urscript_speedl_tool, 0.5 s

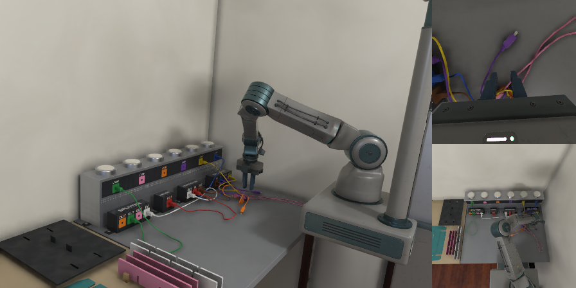R 185 525 1523, 3 100 6, 81 1 -59, 24. Camera 573, 2 22 98, 100 -8 0

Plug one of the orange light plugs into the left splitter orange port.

speedl(in_tool([-0.083, -0.032, -0.047, -0.04, -0.10, 1.04]), a=5)
rq_move(198)
